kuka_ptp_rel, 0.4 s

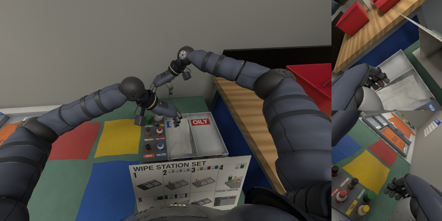R joints 86 29 -88 76 114 -63 -50, 581 -58 262, 0 0 -100, 0 100 0, 57, tips 15 10 125, 21 83 126, 4 83 126, -12 84 122, -28 85 109. L joints 68 24 -70 113 79 -70 -7, 400 -57 261, 0 0 -100, 0 100 0, 57, tips 15 -11 124, 21 -82 125, 4 -83 126, -12 -83 121, -28 -86 110. Torso joints 801. Base. Head -8 50. Camera 126 -14 688, 64 -9 -77, -14 -99 0

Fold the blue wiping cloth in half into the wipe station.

R: PTP_REL {A1 -0.07, A2 0.27, A3 0.08, A4 0.38, A5 -0.03, A6 0.12, A7 0.06}
L: PTP_REL {A1 0.11, A2 -0.29, A3 -0.11, A4 -0.07, A5 -0.17, A6 -0.11, A7 0.25}
L: GRIP(56.4)
SET_base({forward 0.1, left 0.0, turn_left 10.59})
